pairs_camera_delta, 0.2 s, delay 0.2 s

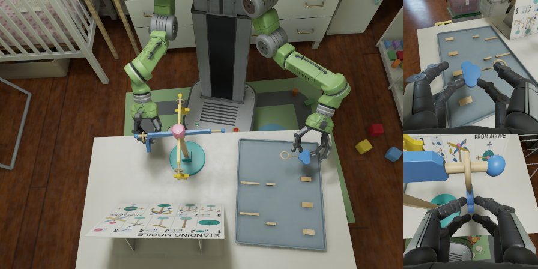R -196 12 1128, 6 87 48, -100 2 8, 12, tips 18 -14 146, 18 14 146, -18 10 144, -18 -7 144. L 388 66 1118, -30 92 26, -91 -36 19, 83, tips 19 50 147, 18 -49 147, -18 -18 146, -18 19 146. Base. Camera 1201, -7 -40 -91

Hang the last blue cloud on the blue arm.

R: position x=-1 y=-23 z=-13 rotation rx=-0.5 ry=-0.3 rz=+0.1 grip=+33 thumb thumb_x=+0 thumb_y=-16 thumb_z=+0 index index_x=+0 index_y=+17 index_z=+0 middle middle_x=+0 middle_y=+21 middle_z=+2 ring ring_x=+0 ring_y=-24 ring_z=+2 | L: position x=-72 y=+32 z=-75 rotation rx=-3.5 ry=+0.0 rz=+13.3 grip=+1 thumb thumb_x=+0 thumb_y=+0 thumb_z=+0 index index_x=+0 index_y=-1 index_z=+0 middle middle_x=+0 middle_y=+10 middle_z=-4 ring ring_x=+0 ring_y=-11 ring_z=-3 | base forward=+0 left=+0 turn_left=+0.0
